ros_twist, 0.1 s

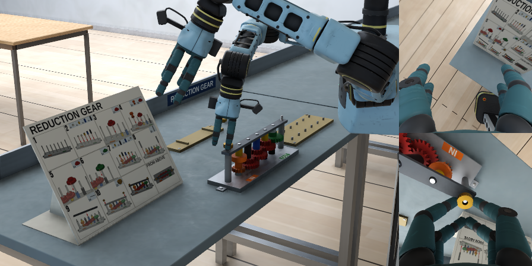R 437 56 131, 16 2 -99, -8 100 1, 19, tips 19 -18 130, 19 17 131, -19 6 127, -19 -6 127. L 487 466 402, 47 6 -88, 13 -99 0, 112, tips 19 66 131, 19 -66 131, -19 -66 131, -19 66 131. Base. Camera 238 1658 733, 15 -93 -34, -99 -16 0

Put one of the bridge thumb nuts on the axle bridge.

right_twist: {linear: {x: 0.000, y: 0.000, z: 0.000}, angular: {x: 0.00, y: 0.00, z: 0.00}}
right_gripper: {position: 0.025}
right_thumb: {thumb_x: 0.000, thumb_y: -0.026, thumb_z: 0.001}
right_index: {index_x: 0.000, index_y: 0.025, index_z: 0.001}
right_middle: {middle_x: 0.000, middle_y: 0.025, middle_z: 0.002}
right_ring: {ring_x: 0.000, ring_y: -0.024, ring_z: 0.002}
left_twist: {linear: {x: 0.000, y: 0.000, z: 0.000}, angular: {x: 0.00, y: 0.00, z: 0.00}}
left_gripper: {position: 0.112}
left_thumb: {thumb_x: 0.000, thumb_y: 0.000, thumb_z: 0.000}
left_index: {index_x: 0.000, index_y: 0.000, index_z: 0.000}
left_middle: {middle_x: 0.000, middle_y: 0.000, middle_z: 0.000}
left_ring: {ring_x: 0.000, ring_y: 0.000, ring_z: 0.000}
cmd_vel: {linear: {x: 0.000, y: 0.000}, angular: {z: 0.00}}
